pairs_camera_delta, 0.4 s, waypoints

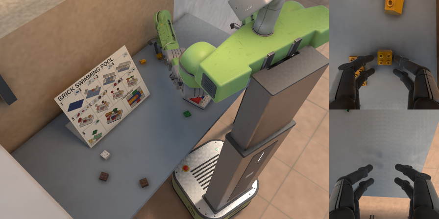R 431 -349 1672, -1 57 82, 57 -67 47, 50, tips 19 -33 147, 18 33 147, -18 33 147, -18 -33 146. L -13 -325 1712, -1 57 82, -50 -72 49, 44, tips 19 30 146, 18 -30 146, -18 -30 147, -18 30 147. Base. Camera 1249, 0 -57 -82

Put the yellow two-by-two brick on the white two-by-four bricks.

R: position x=+0 y=+0 z=+0 grip=+1 thumb thumb_x=+0 thumb_y=-1 thumb_z=+1 index index_x=+0 index_y=-1 index_z=+0 middle middle_x=+0 middle_y=+0 middle_z=+0 ring ring_x=+0 ring_y=+0 ring_z=+0 | L: position x=+0 y=+0 z=+0 grip=-32 thumb thumb_x=+0 thumb_y=-14 thumb_z=+0 index index_x=+0 index_y=+14 index_z=+0 middle middle_x=+0 middle_y=+14 middle_z=+0 ring ring_x=+0 ring_y=-14 ring_z=+0 | base forward=+0 left=+0 turn_left=+0.0
